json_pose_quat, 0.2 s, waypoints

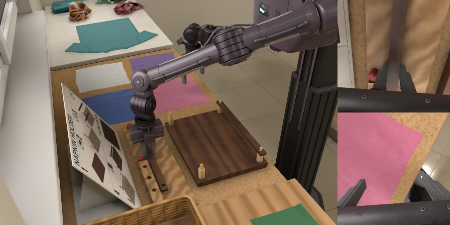R 270 -339 61, 0 0 -100, -90 -43 0, 110. L 593 41 24, 0 0 -100, -100 -1 0, 21. Base. Camera 763 900 814, -23 -78 -58, -95 32 -5
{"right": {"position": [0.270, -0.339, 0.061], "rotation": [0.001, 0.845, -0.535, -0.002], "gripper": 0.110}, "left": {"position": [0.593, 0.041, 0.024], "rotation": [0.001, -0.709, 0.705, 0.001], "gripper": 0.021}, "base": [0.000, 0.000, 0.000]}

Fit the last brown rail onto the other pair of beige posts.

{"left": {"position": [0.590, 0.042, 0.044], "rotation": [0.000, -0.709, 0.705, 0.002], "gripper": 0.000}}
